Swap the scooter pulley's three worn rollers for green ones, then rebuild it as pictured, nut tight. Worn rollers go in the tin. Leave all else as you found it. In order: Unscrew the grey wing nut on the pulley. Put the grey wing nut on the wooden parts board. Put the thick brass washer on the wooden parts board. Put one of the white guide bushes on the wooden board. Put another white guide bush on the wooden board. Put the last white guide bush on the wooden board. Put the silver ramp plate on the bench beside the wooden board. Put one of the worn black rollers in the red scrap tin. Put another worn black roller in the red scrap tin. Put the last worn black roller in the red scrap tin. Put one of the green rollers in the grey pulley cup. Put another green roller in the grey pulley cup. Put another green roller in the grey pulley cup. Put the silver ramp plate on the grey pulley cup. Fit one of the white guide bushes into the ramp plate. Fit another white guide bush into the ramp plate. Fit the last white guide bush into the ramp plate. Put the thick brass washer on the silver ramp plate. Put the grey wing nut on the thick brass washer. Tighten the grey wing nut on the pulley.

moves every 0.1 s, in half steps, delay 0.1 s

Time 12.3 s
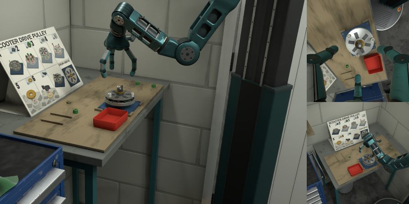C522 R469603594500600500537500407109t500436653i554531652m446531652e534576579

R500500531500508500500 B500500516
R500500531500506500500 B500500515
R501500527500506500500 B500500515
R502500525500506500500 B500500515
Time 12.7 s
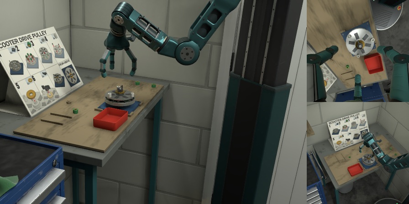C522 R469603595500600499536500407109t500436653i554531652m446531652e534576579

R502500525500506500500 B500500514
R502500525502506500500 B500500513
R500500523502506500500 B500500512
R501500521500506498500 B500500511
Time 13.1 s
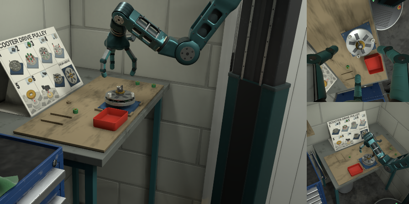C522 R469603595500600500536500407109t500436653i554531652m446531652e534575579

R501500521 B500500510
R501500519500504500500 B500500509
R502500517500504500500 B500500509
R502498517500504500500 B500500508
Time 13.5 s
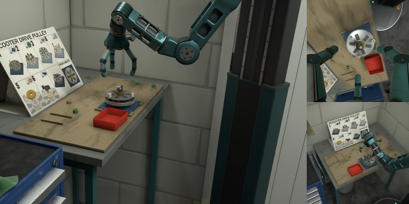C522 R469603596500600500535500406109t500436653i554531652m446531652e534575579

R500498515500504500500 B500500507
R501500513500504500500 B500500506
R501500513 B500500505
R499500510500502500500 B500500505
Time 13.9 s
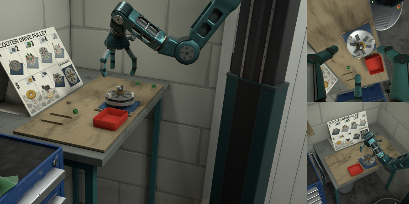C522 R469603597500600500535500406109t500436653i554531652m446531652e534575579

R500500508 B500500504
R500500506500502500500
R500500506 B500500501
R500500506
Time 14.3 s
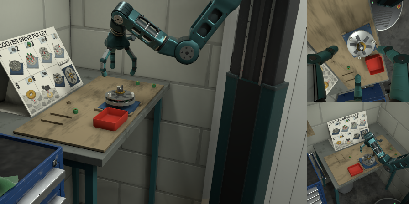C522 R469603597500600500534499406109t500436653i554531652m446531652e534575579

hold
R503500503 B502500500
R507500506 B504500500
R507500506 B505500500
